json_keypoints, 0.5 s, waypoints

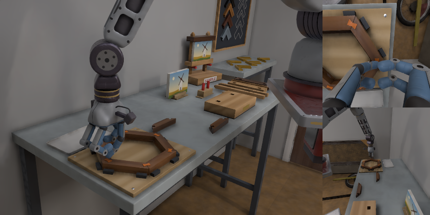R 732 196 874, 0 0 -100, 50 87 0, 0, tips 1 0 145, 18 12 109, -18 11 108, -18 -11 108. Base. Camera 527 835 1252, 11 -93 -35, -99 -13 5
{"arm": {"points": [731.9, 196.5, 993.7, 726.9, 187.8, 873.7, 736.8, 205.1, 873.7], "thumb": [0.5, 0.0, 145.3], "index": [18.4, 12.0, 109.1], "middle": [-18.4, 11.3, 108.3], "ring": [-18.4, -10.9, 108.3]}, "base": [0.0, 0.0, 0.000]}

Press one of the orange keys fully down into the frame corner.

{"arm": {"points": [730.4, 191.4, 978.7, 725.4, 182.7, 858.7, 735.3, 200.0, 858.7], "thumb": [0.5, 0.0, 146.3], "index": [18.4, 11.6, 108.9], "middle": [-18.4, 11.5, 108.8], "ring": [-18.4, -10.9, 108.1]}}
